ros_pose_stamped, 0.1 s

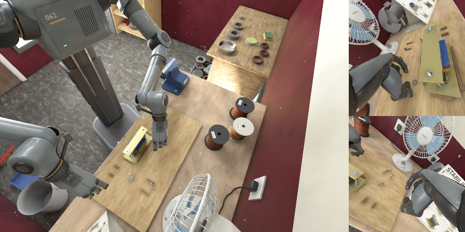R 603 -316 165, 0 0 -100, 97 26 0, 10, tips 17 28 107, 26 65 109, 6 44 75, -13 40 66. L 609 -28 51, 1 -1 -100, -77 64 -2, 12, tips 17 -26 107, 26 -66 109, 6 -44 75, -13 -40 67. Camera 840 -206 790, -32 40 -86, 72 69 5
right_pose: {position: {x: 0.6028, y: -0.3158, z: 0.1649}, orientation: {x: 0.610, y: 0.792, z: -0.001, w: 0.000}}
right_gripper: {position: 0.0096}
right_thumb: {thumb_x: 0.0171, thumb_y: 0.0280, thumb_z: 0.1073}
right_index: {index_x: 0.0256, index_y: 0.0646, index_z: 0.1091}
right_middle: {middle_x: 0.0056, middle_y: 0.0435, middle_z: 0.0748}
right_ring: {ring_x: -0.0131, ring_y: 0.0401, ring_z: 0.0665}
left_pose: {position: {x: 0.6088, y: -0.0280, z: 0.0514}, orientation: {x: -0.423, y: 0.906, z: -0.008, w: 0.003}}
left_gripper: {position: 0.0125}
left_thumb: {thumb_x: 0.0168, thumb_y: -0.0262, thumb_z: 0.1071}
left_index: {index_x: 0.0257, index_y: -0.0663, index_z: 0.1091}
left_middle: {middle_x: 0.0056, middle_y: -0.0442, middle_z: 0.0750}
left_ring: {ring_x: -0.0131, ring_y: -0.0404, ring_z: 0.0672}

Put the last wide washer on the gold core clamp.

right_pose: {position: {x: 0.6026, y: -0.3158, z: 0.1651}, orientation: {x: 0.610, y: 0.792, z: -0.001, w: 0.000}}
right_thumb: {thumb_x: 0.0172, thumb_y: 0.0280, thumb_z: 0.1073}
right_index: {index_x: 0.0259, index_y: 0.0650, index_z: 0.1091}
right_middle: {middle_x: 0.0056, middle_y: 0.0436, middle_z: 0.0750}
right_ring: {ring_x: -0.0133, ring_y: 0.0401, ring_z: 0.0666}
left_pose: {position: {x: 0.6089, y: -0.0281, z: 0.0478}, orientation: {x: -0.423, y: 0.906, z: -0.008, w: 0.003}}
left_gripper: {position: 0.0127}
left_thumb: {thumb_x: 0.0167, thumb_y: -0.0260, thumb_z: 0.1072}
left_index: {index_x: 0.0255, index_y: -0.0661, index_z: 0.1084}
left_middle: {middle_x: 0.0056, middle_y: -0.0437, middle_z: 0.0746}
left_ring: {ring_x: -0.0131, ring_y: -0.0404, ring_z: 0.0673}
